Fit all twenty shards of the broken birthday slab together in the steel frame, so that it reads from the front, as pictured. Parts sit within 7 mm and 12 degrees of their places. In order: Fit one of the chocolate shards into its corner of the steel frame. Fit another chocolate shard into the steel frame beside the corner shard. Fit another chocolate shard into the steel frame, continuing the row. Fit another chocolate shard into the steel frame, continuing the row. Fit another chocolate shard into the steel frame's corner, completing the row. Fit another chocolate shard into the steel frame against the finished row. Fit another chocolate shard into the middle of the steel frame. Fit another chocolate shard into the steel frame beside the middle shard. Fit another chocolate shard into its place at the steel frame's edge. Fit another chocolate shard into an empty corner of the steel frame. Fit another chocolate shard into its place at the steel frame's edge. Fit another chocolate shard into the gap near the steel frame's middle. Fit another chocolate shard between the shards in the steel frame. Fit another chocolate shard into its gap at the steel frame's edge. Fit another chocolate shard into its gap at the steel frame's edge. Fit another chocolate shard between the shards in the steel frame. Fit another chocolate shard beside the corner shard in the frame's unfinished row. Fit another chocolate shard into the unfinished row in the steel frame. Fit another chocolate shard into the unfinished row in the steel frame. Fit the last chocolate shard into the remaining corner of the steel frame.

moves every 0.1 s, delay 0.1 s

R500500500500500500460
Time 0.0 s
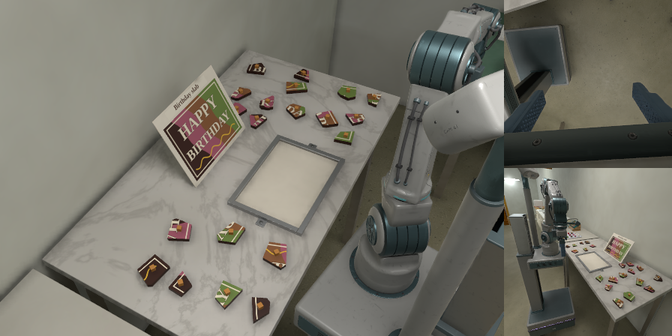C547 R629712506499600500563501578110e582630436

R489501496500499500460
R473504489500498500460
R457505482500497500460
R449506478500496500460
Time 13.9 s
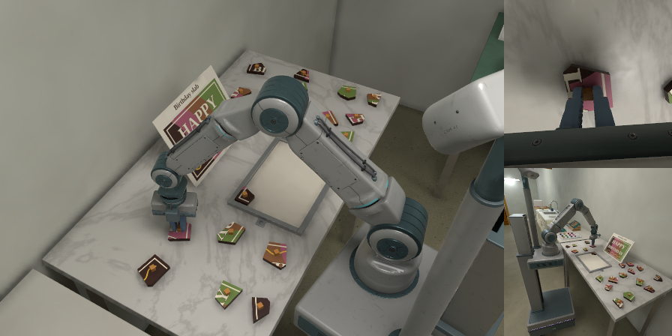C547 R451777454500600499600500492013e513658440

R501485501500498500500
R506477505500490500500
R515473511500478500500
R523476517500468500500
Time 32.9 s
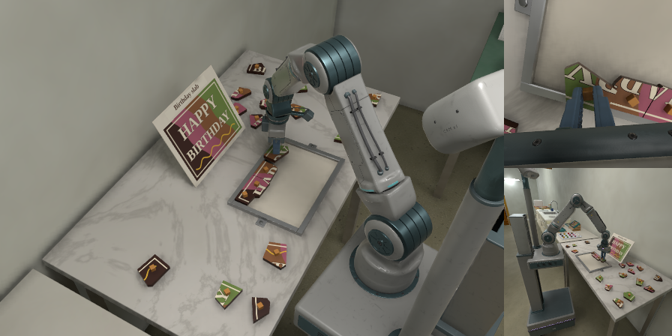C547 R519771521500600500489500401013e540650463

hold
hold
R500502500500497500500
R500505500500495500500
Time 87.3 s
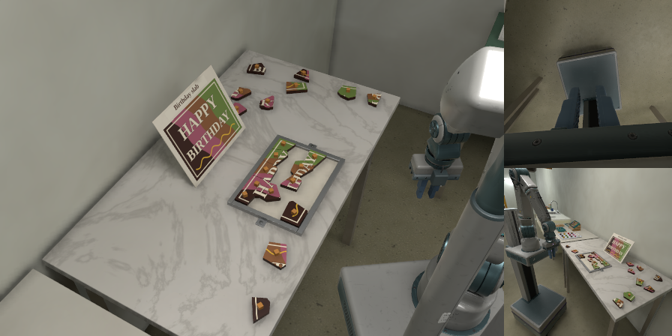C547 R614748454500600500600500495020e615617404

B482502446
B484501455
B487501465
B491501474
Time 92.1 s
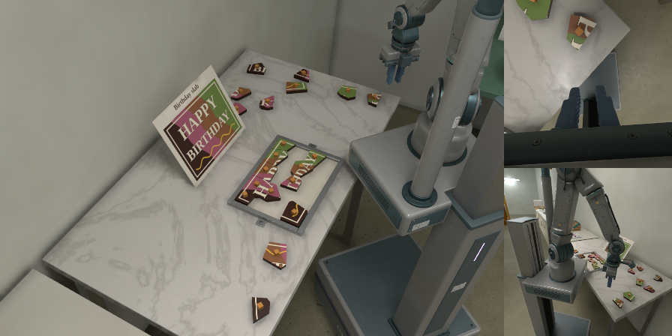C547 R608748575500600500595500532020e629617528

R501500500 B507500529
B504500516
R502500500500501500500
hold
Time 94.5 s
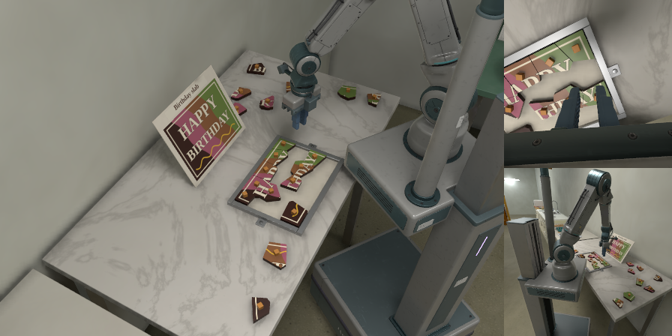C547 R531752524501600501572499569020e588628535

R459503443499488501500
R464503441499488501500
R468504438500488501500
R473504435500488500500
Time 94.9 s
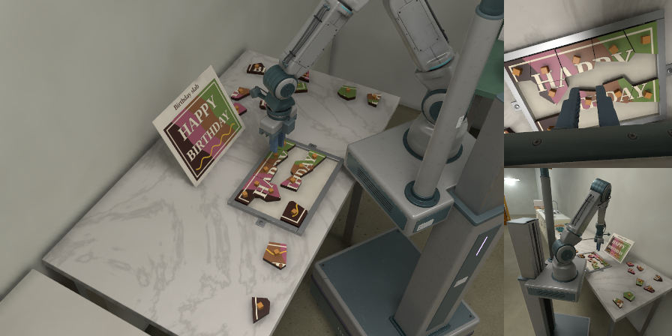C547 R515753500500600501559499581020e573635528

R477504434500489500500
R481504433499489500500e471520473
R485504432499489501500e473521471
R489504431500489501500
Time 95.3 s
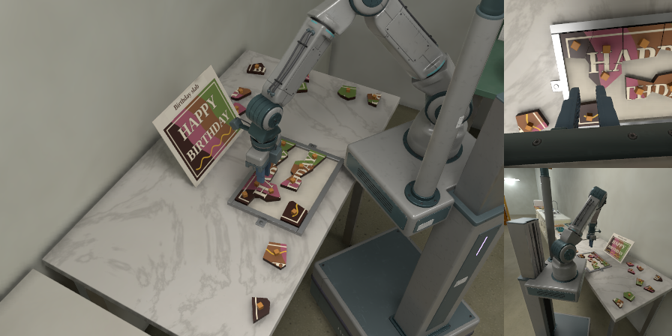C547 R506755470500600500544499590020e560643517

R492504431500489500500
R494505430500490500500
R496505430499490500500
R499505430499490500500
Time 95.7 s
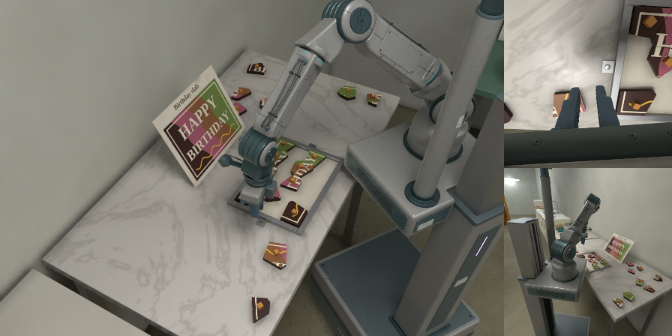C547 R503757445501600501532499595020e552652501

R501505430499491500500
R502507431500492501500e491530455
R503508431500493501500
R504509436500494500500
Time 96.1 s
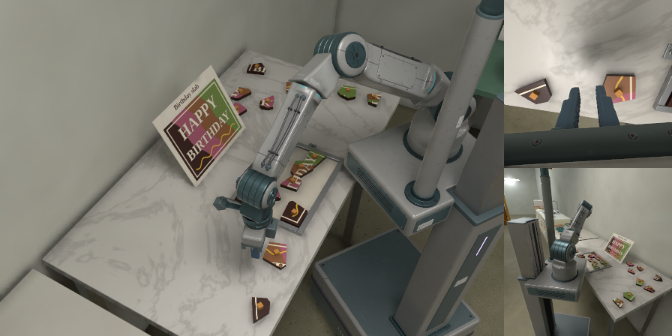C547 R503760417501600501520499598020e548664482

R504509443499495500500
R503510457499496500500
R502510472500497501500
R501506487
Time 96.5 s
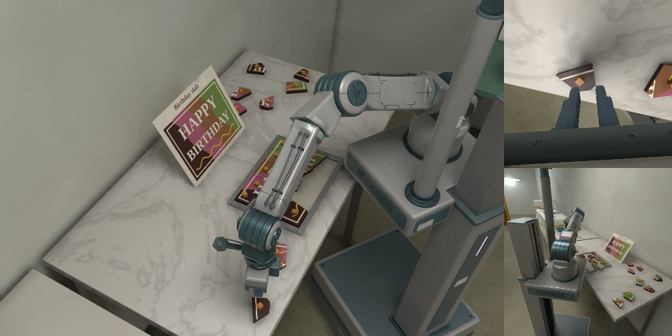C547 R504764398501600501514499599020e549676467

R501502496
R500499500499500500500
hold
hold
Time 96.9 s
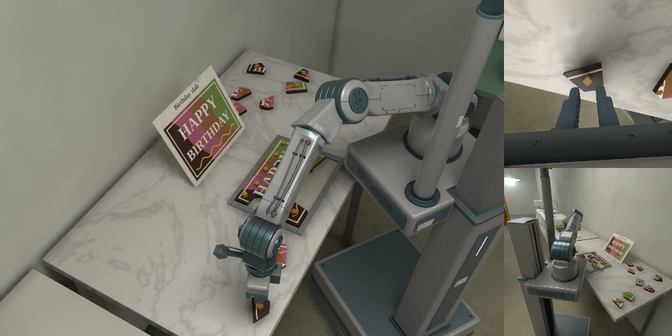C547 R504764397500600500514500599020e549677466

R501505500500489500500
R501511500500478500500
R501514500500469500500
R500514500500466500500
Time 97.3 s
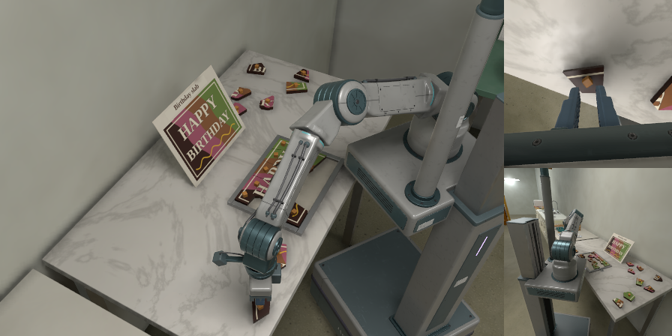C547 R504768396501600500488500599020e548679467

R500514500500465500500e493514504
R500516501500467500500e493515504
R500517500500479500500e495514502
R501516500500491500500
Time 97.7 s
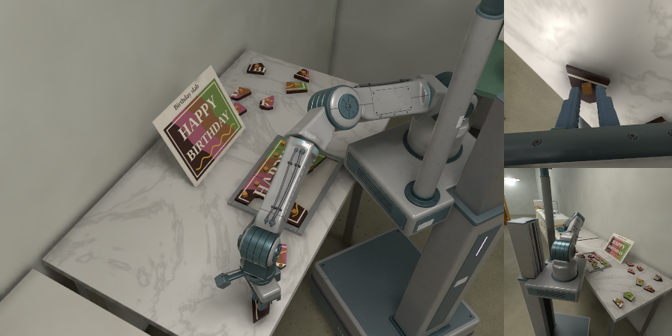C547 R504774397501600500448500585020e545685468

R501510500
R500504500
hold
hold
hold
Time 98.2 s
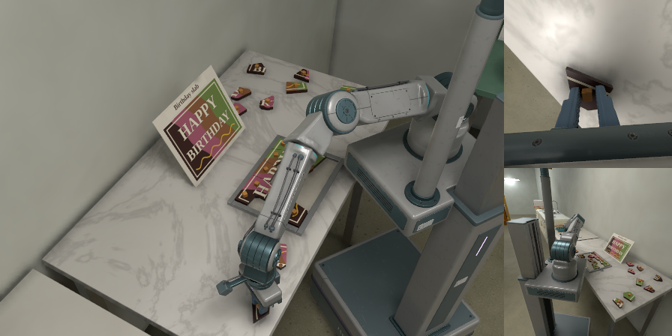C547 R504777396501600500447500585020e545686467

hold
hold
R501499500
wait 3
R500500500500500500492
hold
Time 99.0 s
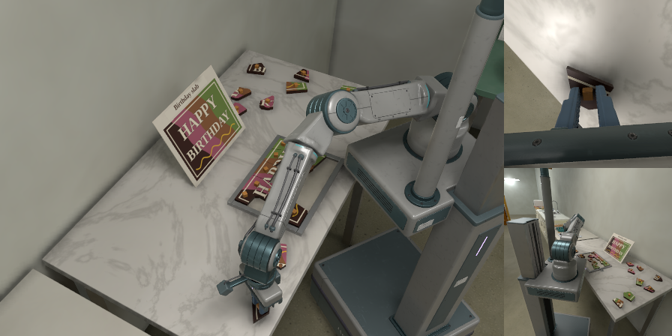C547 R505777396501600500447500585020e545686467

hold
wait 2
R501499500
R501494501
R501485501500499500500
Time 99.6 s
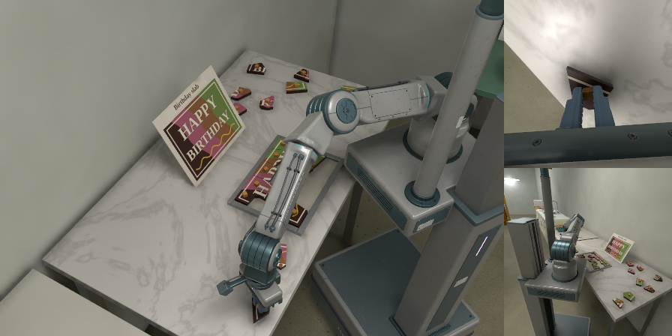C547 R505776396501600501447500585013e545686467

R501476510500496500500
R501470527500491500500
R500472546500485500500
R500482560500479500500
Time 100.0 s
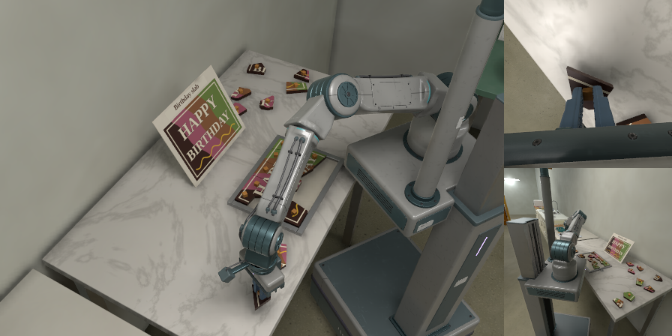C547 R505766406500600500437500578013e545675477

R500492567500475499500e494474560
R501497569500473499500e496480561
R500499569500472500500e499484560
R500500568500472500500
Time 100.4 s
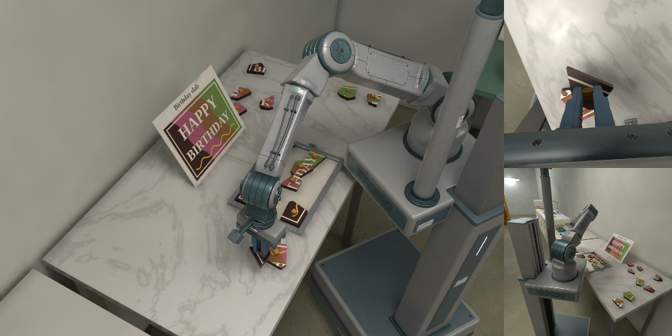C547 R506764437500600500411500546013e544665502

R498500568500472500500
R498501569501473500500
R499504567501476500500
R499508562501480499500e509500548
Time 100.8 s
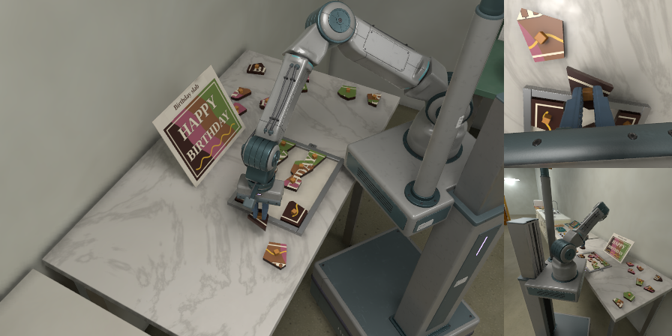C547 R506764461500600500401500515013e548661524

R498513549500485499500e505506538
R499517531500491500500e500509522
R500515513500496500500
R501509503
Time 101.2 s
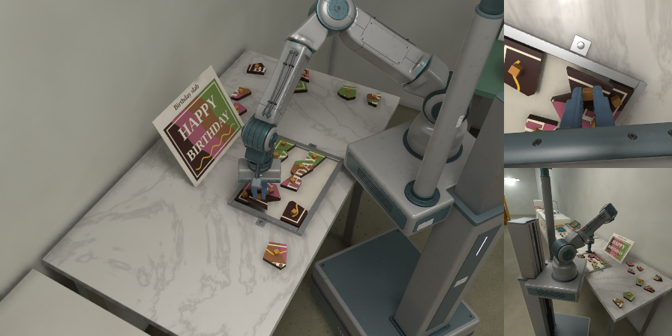C547 R506770475501600500400501500013e549663535

R500502500501500500500
R500500500
R500499500
R500500501
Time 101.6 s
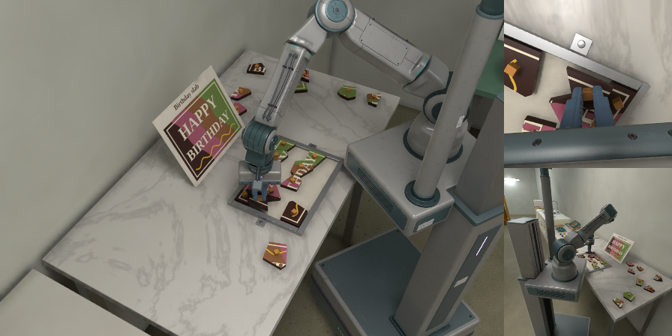C547 R506771475501600501400501500013e549664534

R500502501
R500505500
R500508500
R500510500
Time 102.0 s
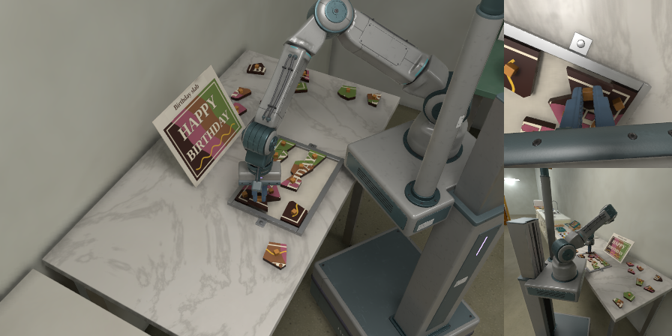C547 R506773475501600501400501500013e548665534

R500509500
R499507500
hold
R500501500
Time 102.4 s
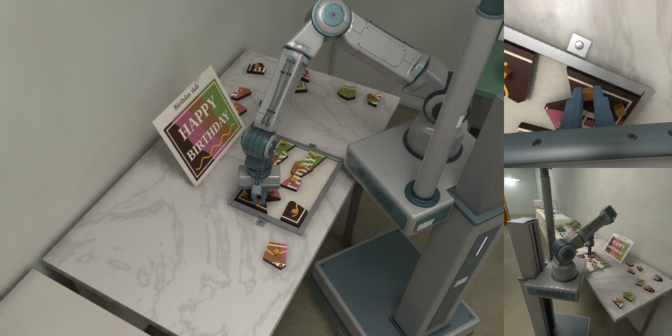C547 R505776475501600501400501500013e547666533

hold
hold
R500500500500500500507
hold
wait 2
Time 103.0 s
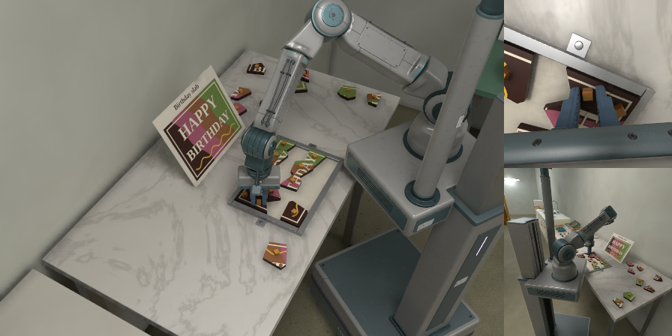C547 R505776475501600501400501500020e547666533

R501494501
R501485501
R501477512500502500500
R502474530500505500500
R502478550500508500500
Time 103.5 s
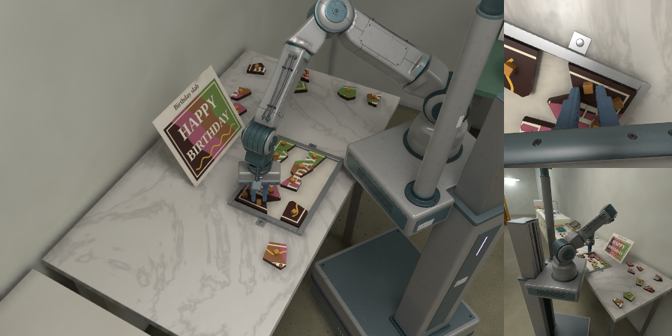C547 R506769478501600501400501502020e551661537

R503486563500510500500e528485539
R502494569500512500500e528491541
R501499572500514500500e527494539
R500500572500515500500e526496534
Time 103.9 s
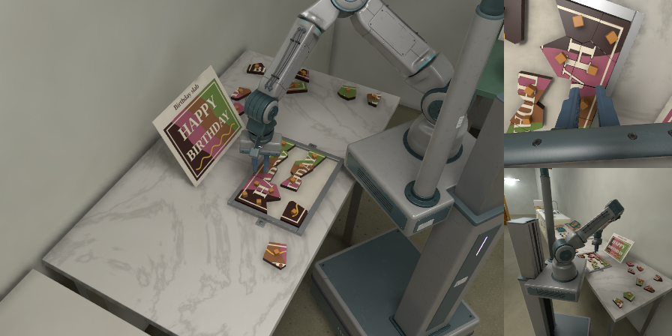C547 R507764503501600501401501517020e563656553

R499500571500515500500e525499531
R496500571500516500500e523502529
R494500571500517500500
R491500571500516500500
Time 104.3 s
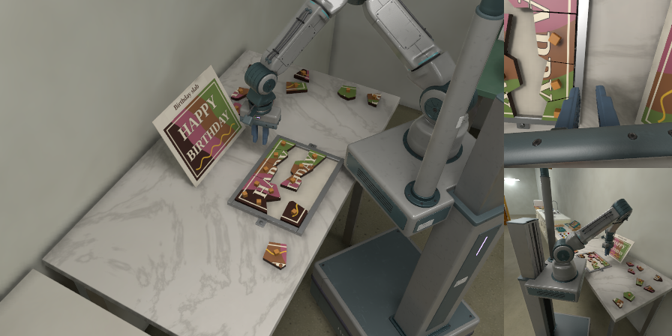C547 R506764532501600500407501538020e573656565

R488500570500516500500
R486500570500516500500
R485500569500516500500e505520520
R483500569501515500500e501524518
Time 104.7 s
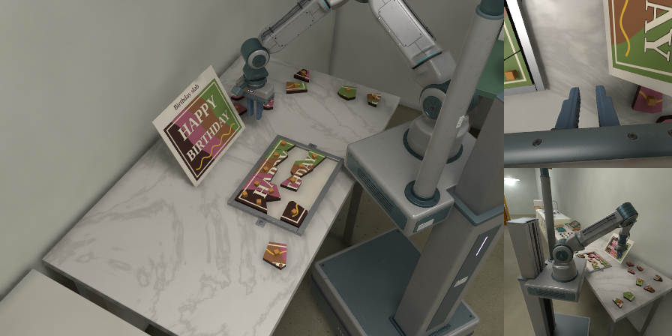C547 R501764564501600499420501560020e576662573

R481501569501514500500
R480502566500512500500
R481503561500510500500
R485506549501507500500
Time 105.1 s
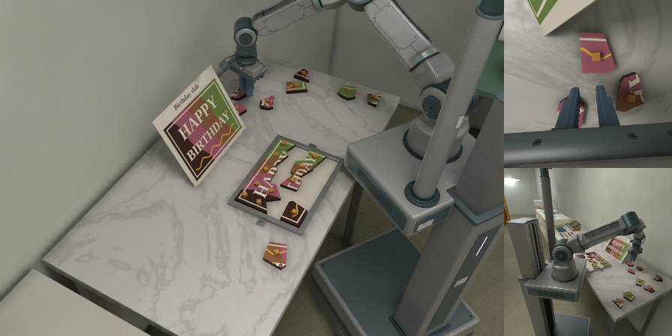C547 R494765588501600499431502572020e574674578

R489508533501504501500
R494508518501502501500
R497504508
hold
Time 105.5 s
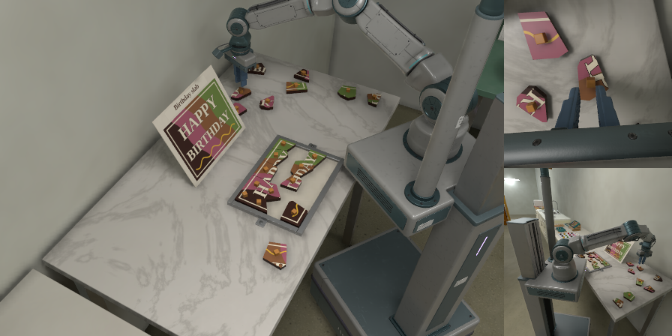C547 R490768600500600499435501576020e571681579

hold
hold
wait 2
R499500499
hold
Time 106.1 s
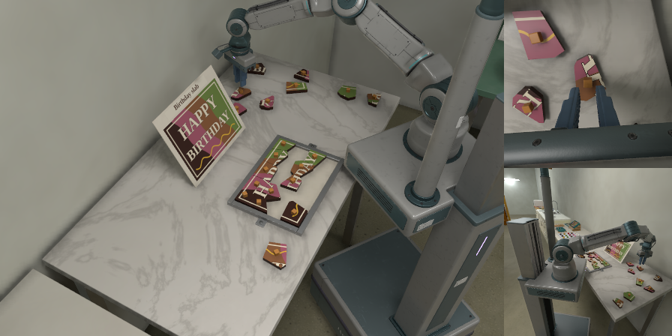C547 R490768600500600500435500576020e570681579

hold
hold
R500508501500501500500
R500517501500502500500
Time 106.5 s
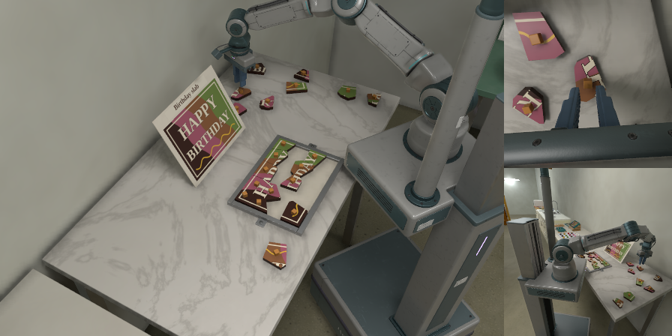C547 R490769600500600500435500576020e570682578

R500523500
R500522500500501500500
R501513500
R500505500
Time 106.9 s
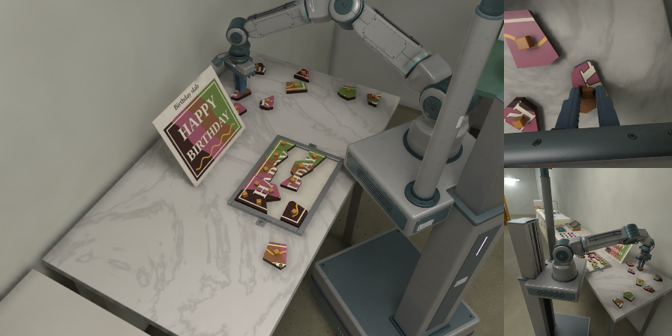C547 R490777600500600500436500577020e569686579

hold
hold
R501500500500500500492
hold
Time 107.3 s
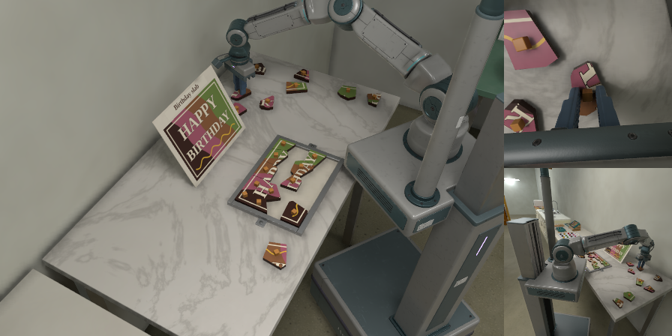C547 R490777600500600500436500577014e569686579

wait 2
R500499500
hold
R500494500
R500486500
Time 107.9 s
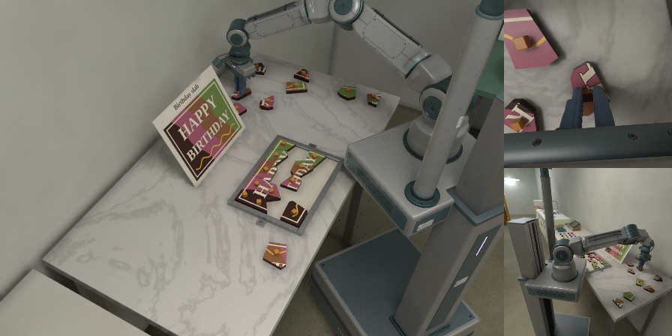C547 R490776600500600500436500577013e569685579

R504477492e508484501
R512471479
R521473463500499500500
R528481450
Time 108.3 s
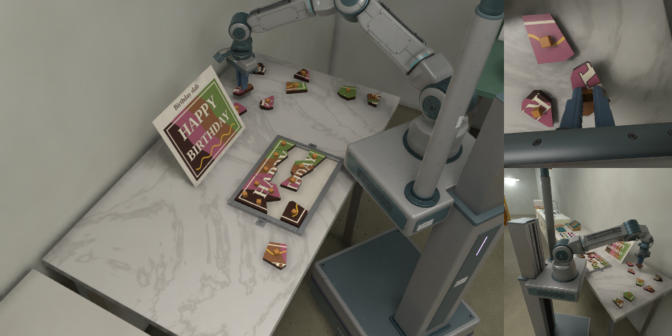C547 R494766593500600500436500577013e574674579

R531491442500499500500
R532496439500499500500e516464488
R530499437500498499500
R527500436
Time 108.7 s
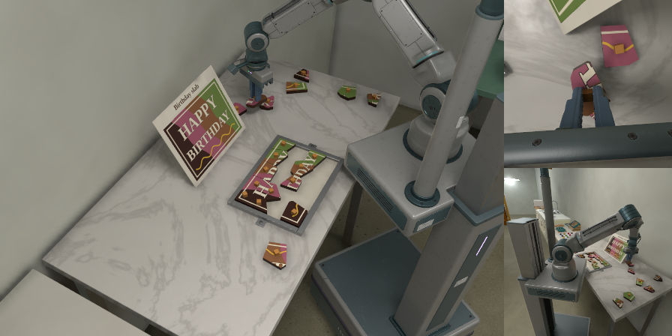C547 R507764568500600501435500576013e581658573

R524500435499498500500
R522500433
R520500433499498500500e492482475
R516500432e488486473
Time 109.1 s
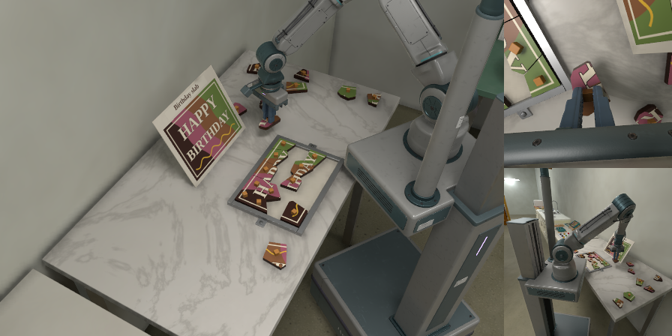C547 R516764538500600500433500574013e580649563

R513500431500498499500e485489471
R512501430
R510503433500499500500
R508508439499499500500
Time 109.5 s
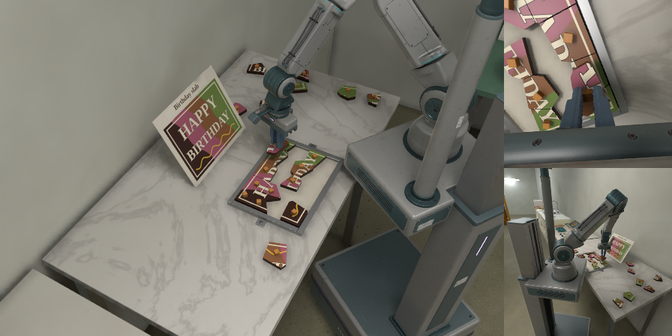C547 R520764514501600501432500573013e572645550

R506513454
R503517472
R501515488
hold
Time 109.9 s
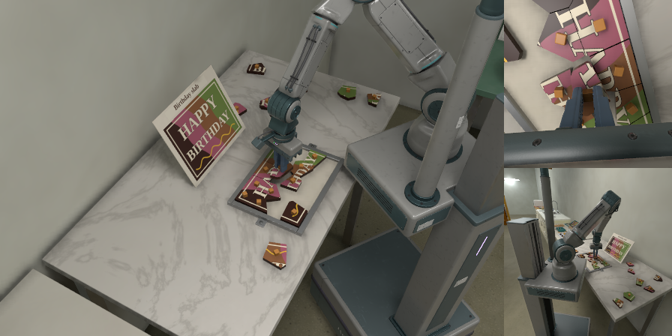C547 R522770501501600500431500573013e565647542

hold
hold
hold
hold
hold
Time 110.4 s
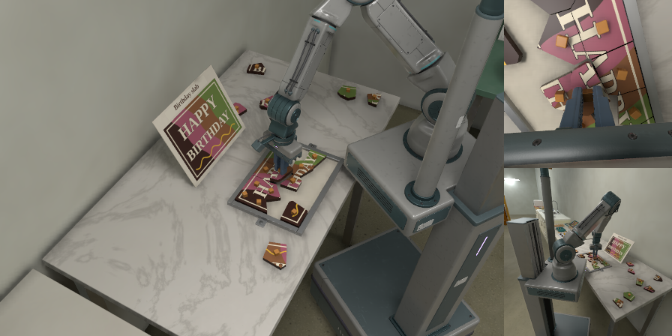C547 R522771501501600500431501573013e565647542

R501500500
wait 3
R500502501500502500500
R500505501500504500500
R500509500
R500510500
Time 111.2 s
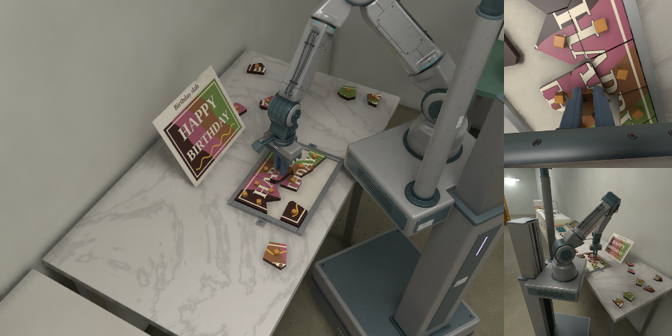C547 R522773501501600500434501575013e563648541

R500509500
R501507500500501500500
hold
R500501500
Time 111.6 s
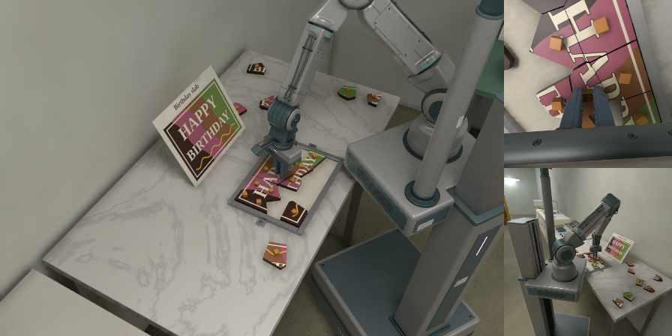C547 R522776501501600500435501576013e562650541

hold
hold
hold
R501500500500500500507
hold
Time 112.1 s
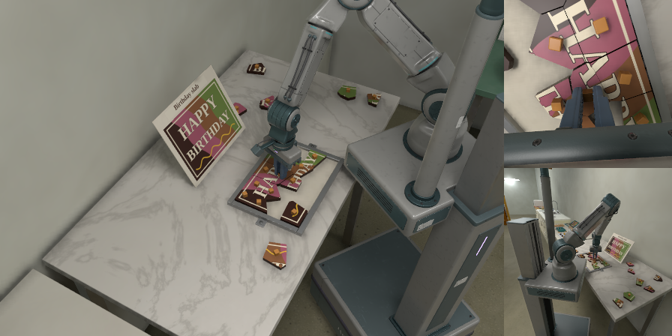C547 R522776501501600500435501576013e562650541

hold
hold
R500495500
R500486500500502500500e507494504
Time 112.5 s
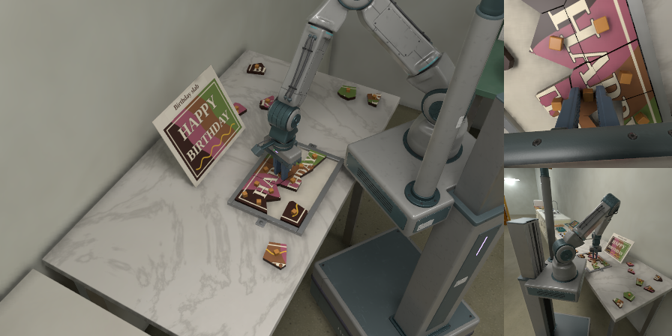C547 R522775501501600500435501576020e562649541

R506478506500507500500
R516474517500514500500
R527477529500522500500
R534485537500528500500
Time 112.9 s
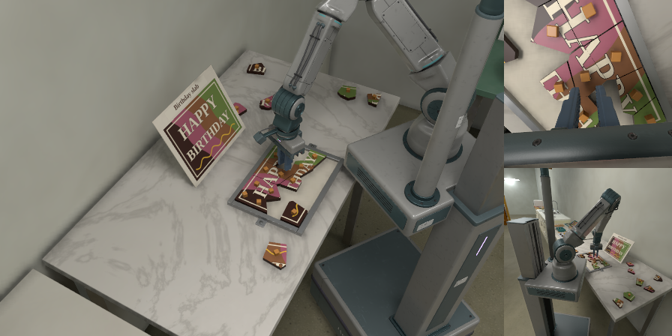C547 R527766507501600500449500586020e572641543

R538493540500532500500
R537498540500534500500
R536499538500536500500
R534500537500537500500
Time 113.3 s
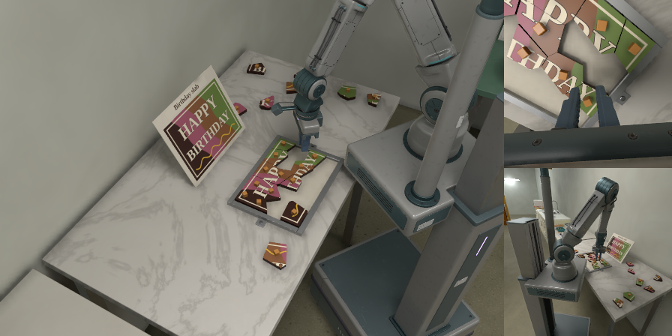C547 R543764522500600500495500600020e586631542

R533500536500537500500
R533500535499537500500
R532500535499538500500
R532500534500538499500
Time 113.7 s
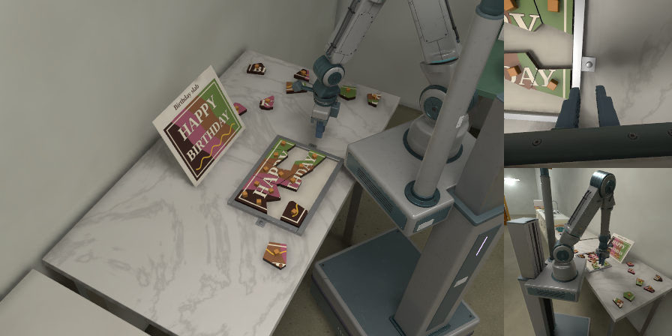C547 R556764536500600499546501589020e595627542

R531500534500538499500e519494503
R531500534500538499500e519496505
R531500536500538500500e519496506
R531500536500537500500
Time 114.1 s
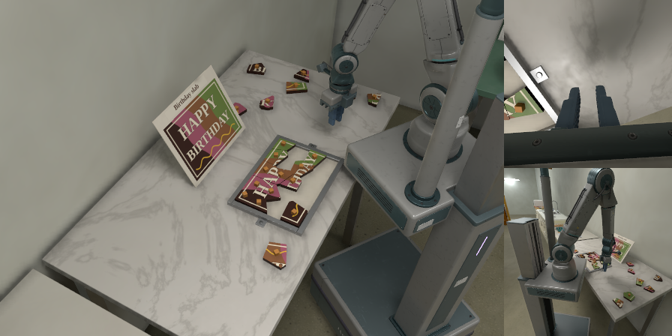C547 R569764550500600499585501552020e603625543

R532500536501537500500
R533500537500537499500
R533500537500537499500
R534500539500536500500
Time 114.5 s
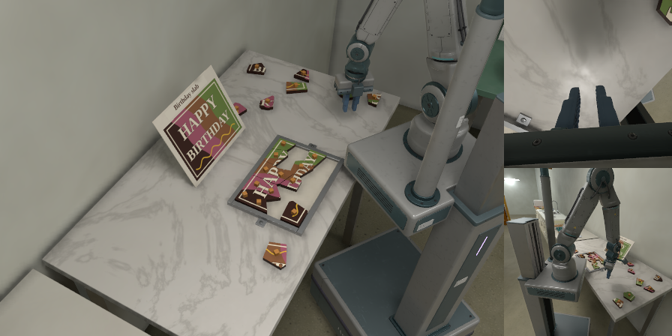C547 R582764565500600499600500502020e610624546

R535500540501535500500
R537500542500535499500
R537501542500532499500
R535503540500527500500
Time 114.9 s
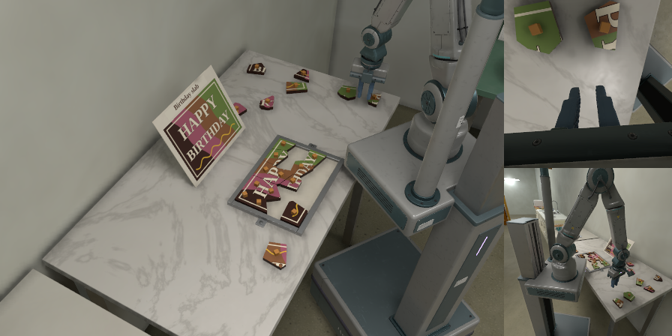C547 R597764581500600499589499455020e617626552

R529506533501521500500
R521508523501514499500
R511508513500508499500
R504504505
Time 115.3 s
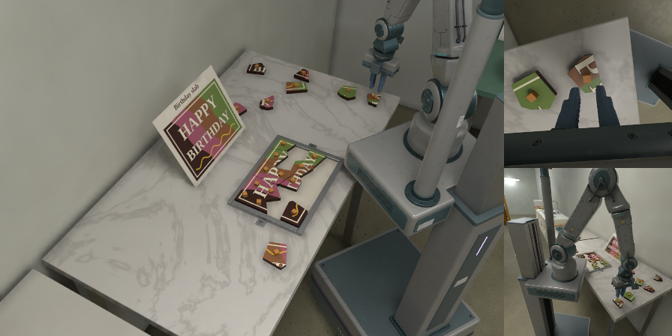C547 R606767591500600499577499436020e620629558

hold
hold
R500500500
R500502500
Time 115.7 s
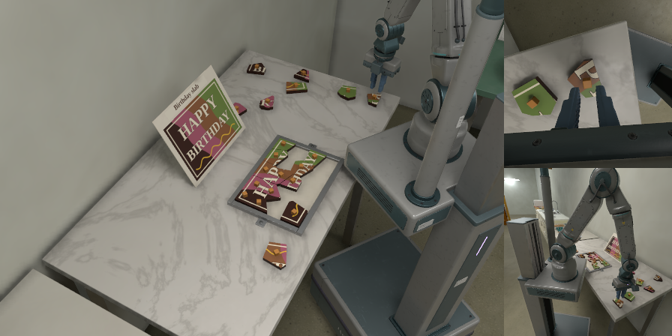C547 R606767591500600499577499436020e620629558

R500509500501497500500
R500516500501495500500
R499521500500495500500
R500521501
